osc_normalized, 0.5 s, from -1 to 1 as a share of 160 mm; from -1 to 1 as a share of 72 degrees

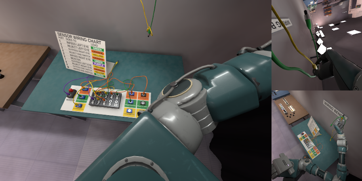R 466 -482 822, 70 -36 62, 47 88 -3, 2, tips 13 35 124, 16 58 126, 7 45 63, -10 43 56, -22 41 51. Base. Head -44 64. Camera 95 -50 694, 32 -30 -90, -70 -72 0

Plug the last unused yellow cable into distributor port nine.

[0.000, 0.000, 0.000, 0.000, 0.000, 0.000, 1.00, 0.000, 0.000, 0.000, 0.000, 0.000, 0.000, 0.000, 0.000, 0.000, 0.000, 0.000, 0.000, 0.000, 0.000, 0.000, 0.000, 0.000, 0.000, 0.000, 0.000]
